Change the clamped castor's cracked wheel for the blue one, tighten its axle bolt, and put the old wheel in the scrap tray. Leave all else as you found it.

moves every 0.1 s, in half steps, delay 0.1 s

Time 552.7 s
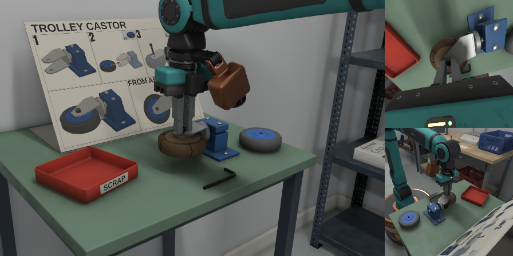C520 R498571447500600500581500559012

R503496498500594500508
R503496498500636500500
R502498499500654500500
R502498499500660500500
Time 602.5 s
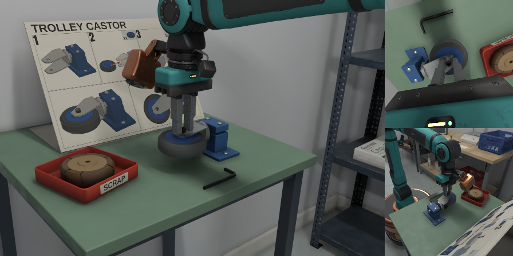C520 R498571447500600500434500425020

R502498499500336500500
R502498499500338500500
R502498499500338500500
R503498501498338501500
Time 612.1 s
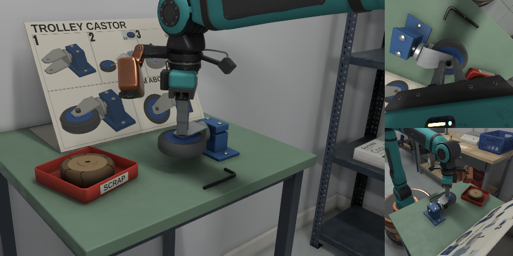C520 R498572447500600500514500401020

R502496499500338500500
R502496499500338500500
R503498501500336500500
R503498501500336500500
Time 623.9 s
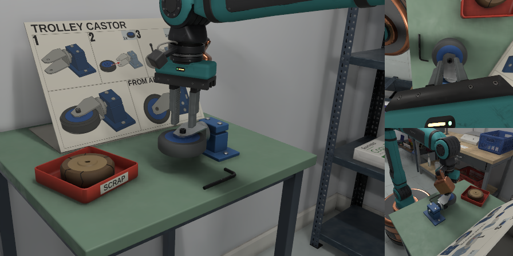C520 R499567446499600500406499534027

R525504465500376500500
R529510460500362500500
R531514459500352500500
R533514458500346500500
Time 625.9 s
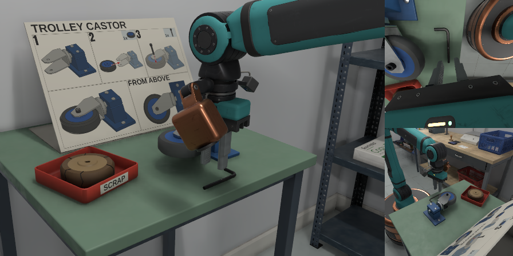C520 R514580425501600500582499442027

hold
R501498497501508502500
R501498497499518503500
R498498497499530503500
R498502497499536503500
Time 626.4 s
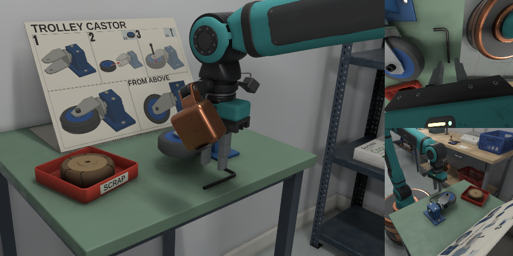C520 R514580425500600500578500437027

R498526497501532502500
R498552497
R501562497500512500500
R501558497
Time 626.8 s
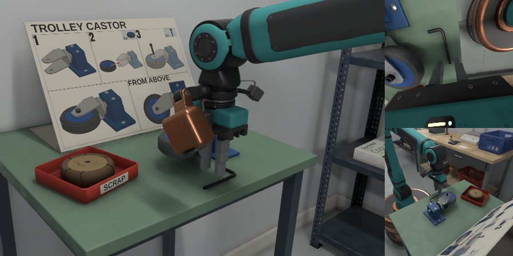C520 R513586425500600500569500427027

R502538499500502500500
hold
hold
hold
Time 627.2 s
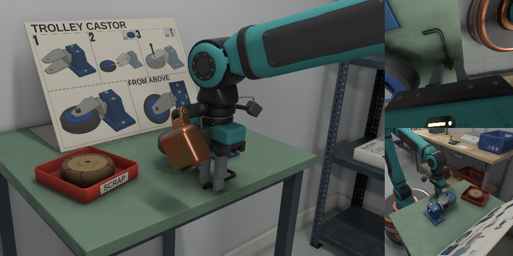C520 R513591425500600500568500427026

hold
R502498499500500500474
hold
hold
hold
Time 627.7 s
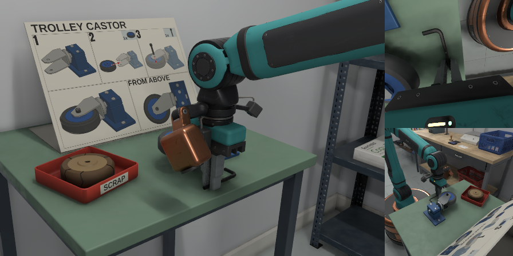C520 R513591425500600500568500427006

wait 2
R503480498505492497500
R506462501511484491500
R507452507519470481500
R510452515524458471500
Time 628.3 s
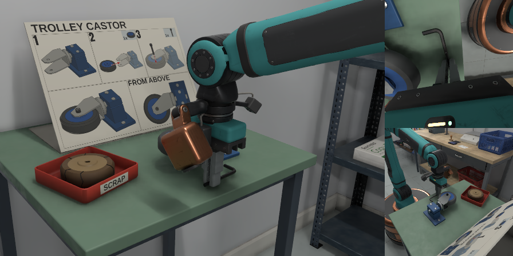C520 R513588425502600502571500429006

R512460523530448462500
R514464529533440455500
R516466533536434452500
R514464534537430451500
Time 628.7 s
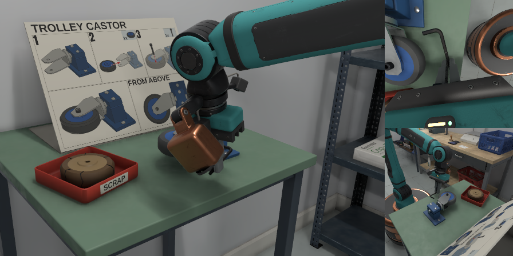C520 R515583428517597519587495450006

R512464535538430448500
R511462536539430449500
R509462537539430449500
R508462535538430448500
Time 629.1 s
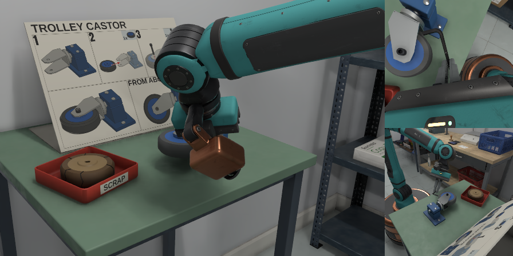C520 R517578434529584545595477481006

R507460533539432445500
R506460532539436442500
R505460530539440438500
R503460531538442436500
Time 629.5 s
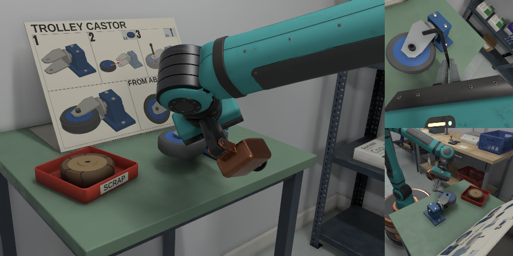C520 R518572439530564571587452507006

R502460529538444433500
R502460529538444433500
R501458528538444433500
R500458526538444433500
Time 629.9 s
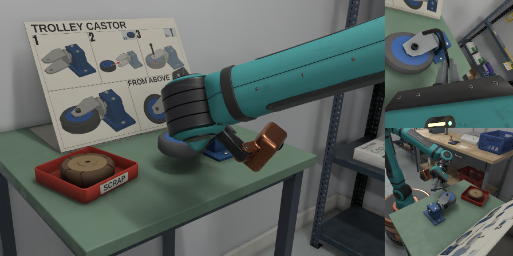C520 R518567444524540589562423517006

R498460523538446433500
R497464521539446435500
R496468519537450439500
R495476515534454445500
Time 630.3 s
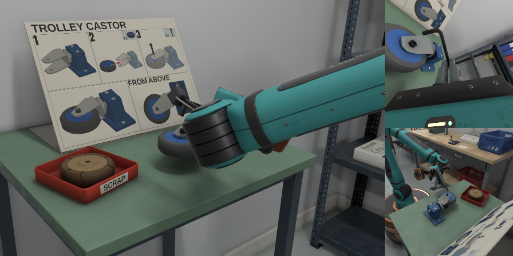C520 R517561448507516598527405513006

R496490509527464457500
R498502504522474467500
R498508501
R499506498
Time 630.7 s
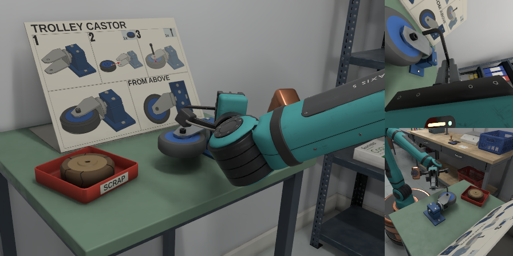C520 R517560450490502600503400503006

hold
hold
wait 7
R502498496502504499500
R503498493501510497500
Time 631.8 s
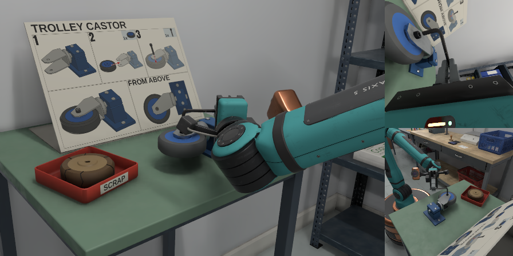C520 R516561450489501599500400501006

R502502492
R501504494
R502508496
R501510497
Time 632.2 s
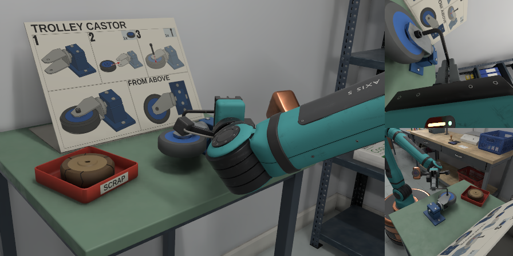C520 R516561449493500600499400500006

R502510499
R501510497
hold
hold
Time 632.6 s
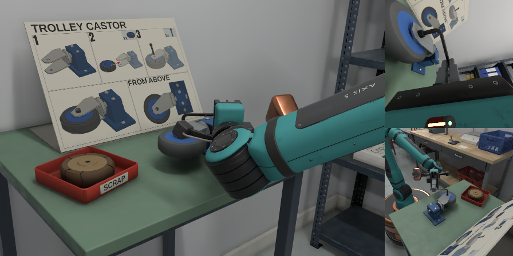C520 R516563449493500600499400500006

R502500499
hold
hold
R502498499500502500510
R502498499502502499507
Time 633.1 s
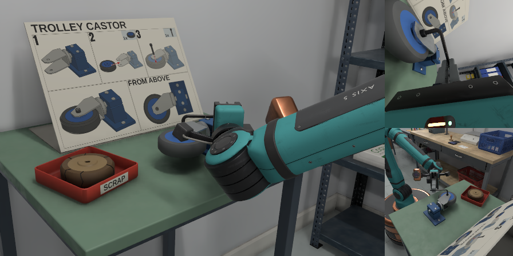C520 R516563449493500600499400500006

hold
hold
R503498501500500500500
R502498503
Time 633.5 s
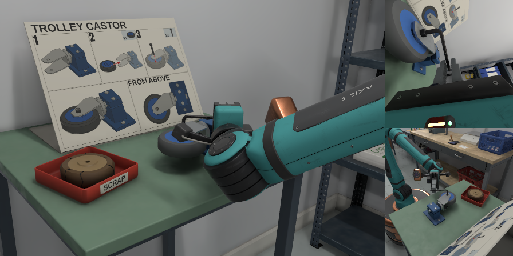C520 R516563449494500600499400500013

R501498506
hold
hold
hold
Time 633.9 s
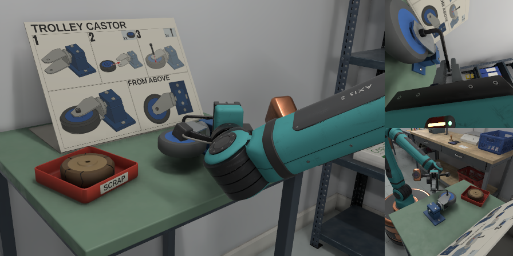C520 R516563450493500600499400500013

R502498499500500500487
hold
hold
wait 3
R501498497500502500500
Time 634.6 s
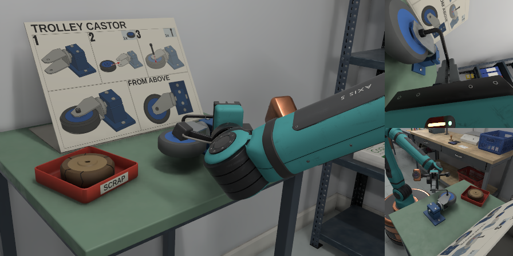C520 R516563450493500600499400500006

R501498494500508500500
R503498489500516500500
R503498486500520500500
R502498485500522500500
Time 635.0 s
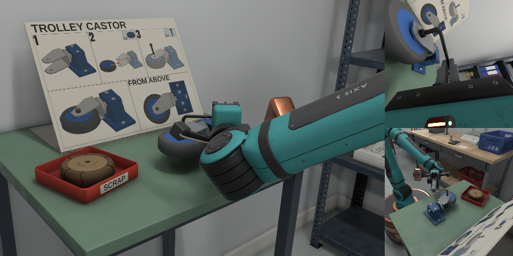C520 R517563449498500600500400500006

R502498485499522498500
R501498483499524498500
R501498483500524500500
R501498483500524500500
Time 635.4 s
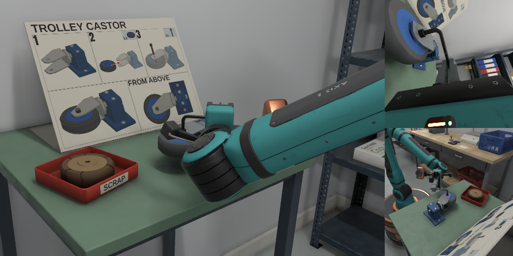C520 R517563447509500600499400500006

R501498483500522500500
R499498484500520500500
R500500486500516500500
R500500488500514500500
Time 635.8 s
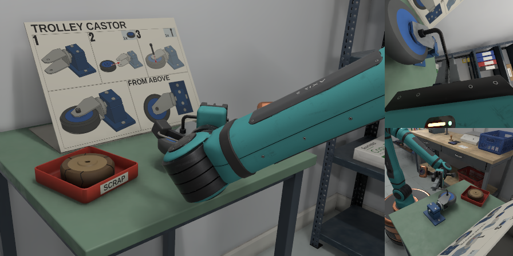C520 R517563445521500598499400500006

R501500490500510500500
R501498490500510500500
R501500490500508500500
R501498490500508500500
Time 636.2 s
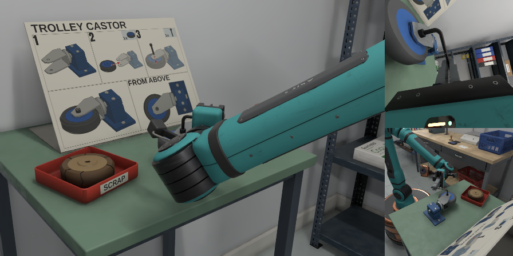C520 R517563444527500596499400500006

R501500490500508500500
R501500490500508500500
R500500488498510501500
hold
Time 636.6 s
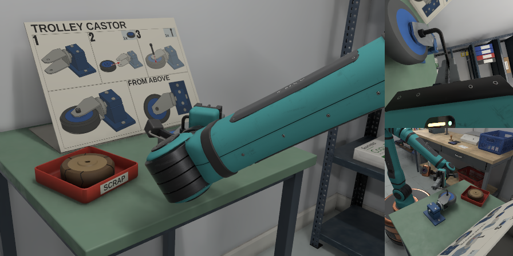C520 R516563444530499595499400500006

R502498499500500500500
R503498501500500500500
hold
hold
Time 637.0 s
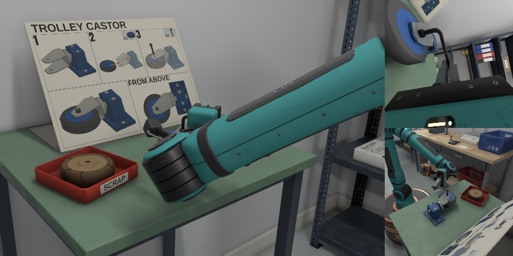C520 R516563443532500595500400500006

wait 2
R502498496499508498500
R500498493499514498500
hold
R500500493500510500500
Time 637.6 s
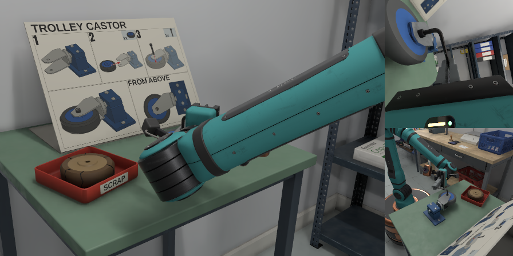C520 R516563443535500594499400500006

hold
hold
hold
hold
R500500493498506501500
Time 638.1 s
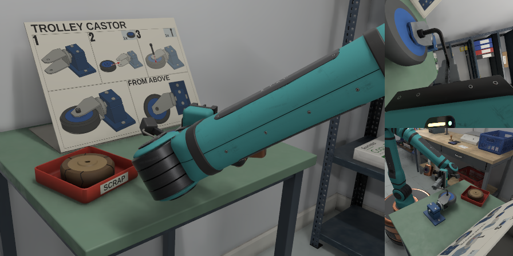C520 R516563443538499592499400500006

R499500491498508501500
hold
R499498491499506498500
hold
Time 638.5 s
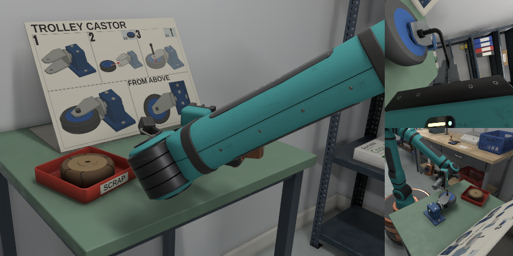C520 R516563442541500591499400500006

hold
hold
hold
R500498493498504501500
R499498491498508501500
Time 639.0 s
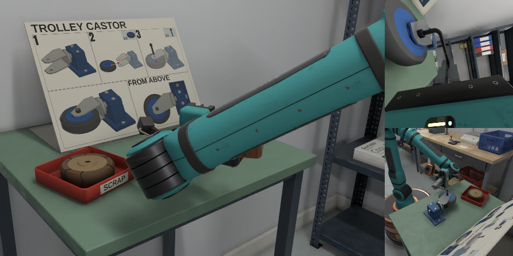C520 R516563442542500591499400500006

hold
hold
hold
hold
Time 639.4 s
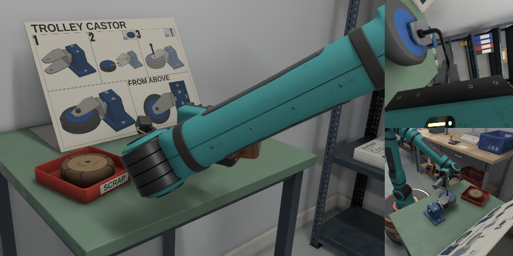C520 R516563442545500589499400501006

R499498491500506500500
R498498489500510500500
hold
hold
hold
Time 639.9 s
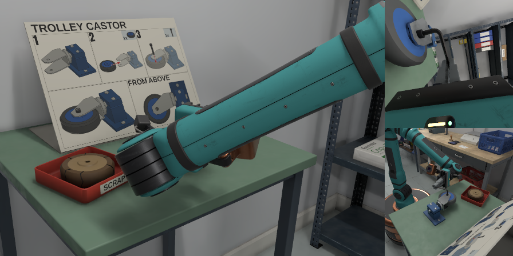C520 R516563442549500587499400501006

hold
R502498499500492500500
R503498505500486500500
R504496507500484500500
R503492505
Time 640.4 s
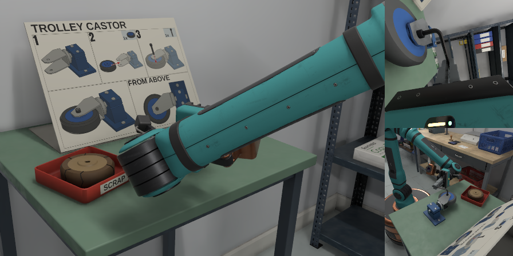C520 R516563442545500589499400501006

R502484503
R501480502
R503480501
hold
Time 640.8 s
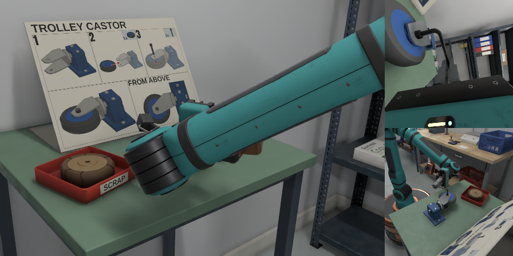C520 R516562442543500590499400501006

hold
R502496499
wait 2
R504502495498506508500
R505504492493512516500
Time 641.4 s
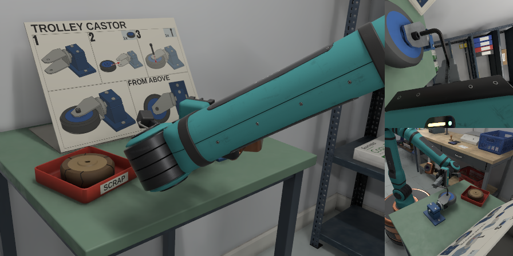C520 R516561443543500590499400501006

R507510489489520531500
R508516486482530542500
R509522480476538555500
R509526478472544565500
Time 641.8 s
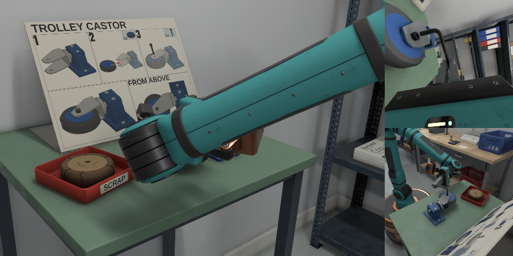C520 R517562442549509587511401505006

R509528473470548569500
R508528471468550572500
R504530469468550572500
R501530468470552573500
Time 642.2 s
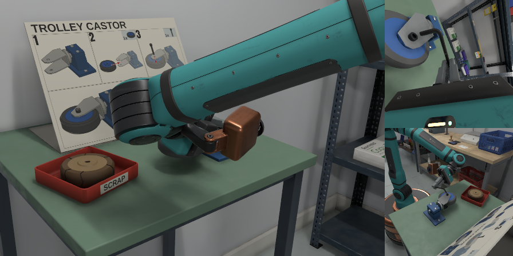C520 R518567438559539570545411512006

R500528469474556571500
R500524469476560567500
R497522469478564566500
R497522469478566563500
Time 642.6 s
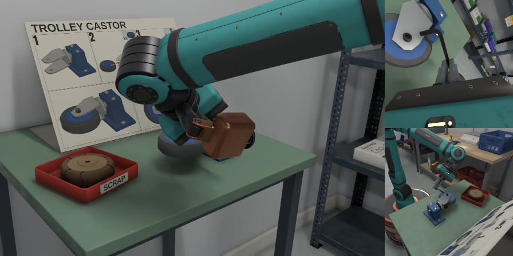C520 R518572433555572543579438503006

R494520471478568563500
R492520472478568563500
R490518473478568563500
R490522473480568562500
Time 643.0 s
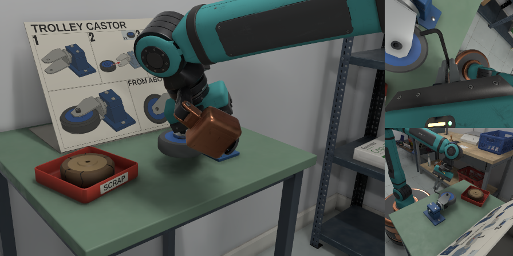C520 R517575430541589521591462482006

R490544476479570560500
R488570481478570559500
R489576486479566553500
R490566492481560545500
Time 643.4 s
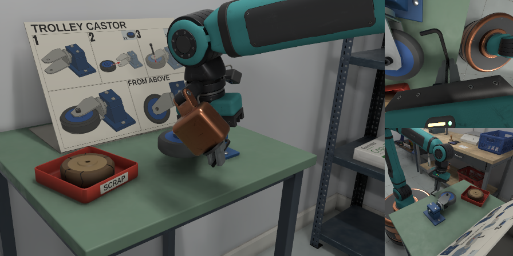C520 R515582426512599498585489449006

R491544494485548536500
R495526496488536526500
R498512497
R501504497496510509518
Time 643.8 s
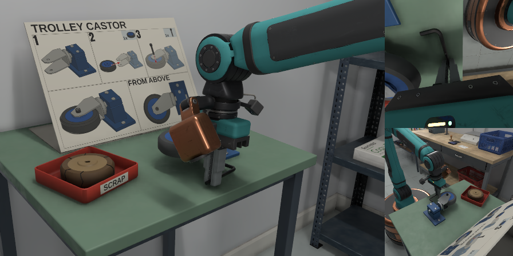C520 R513590425492599490571498429006

hold
hold
hold
hold
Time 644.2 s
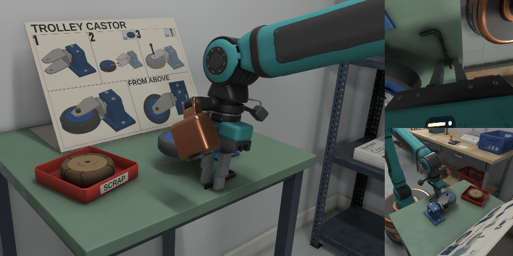C520 R513590425489599489569500427024

hold
R507478493500500500536
R515458486
R526424477
R535400469
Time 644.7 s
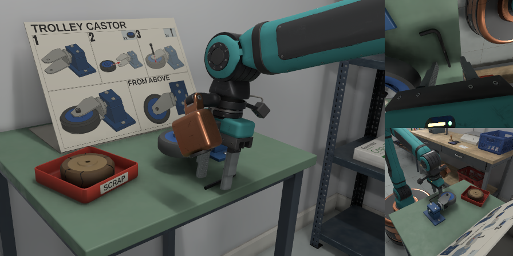C520 R514587424489599489569500427060

R540384463
R542380462
R538394467
R529416475
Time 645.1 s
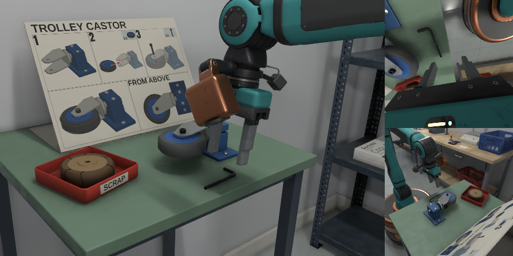C520 R519571419489599489569500427060

R520446483
hold
hold
hold
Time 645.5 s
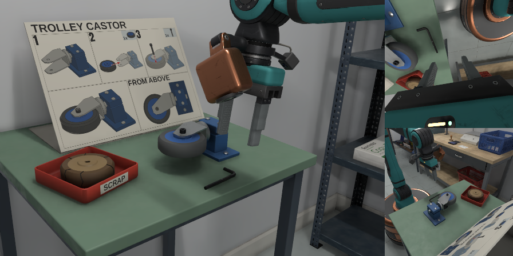C520 R522563417489599489569500427060

hold
R501498497
hold
hold
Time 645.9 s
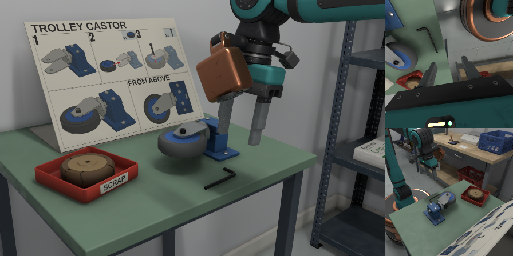C520 R522563417489599489569500427060

hold
hold
hold
hold
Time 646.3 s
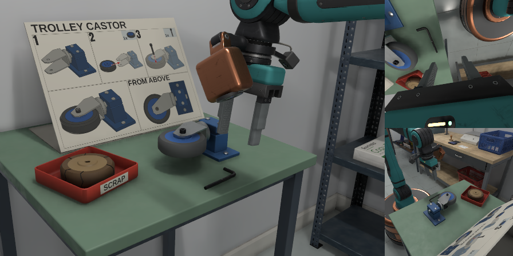C520 R522563417489599489569500427060

done
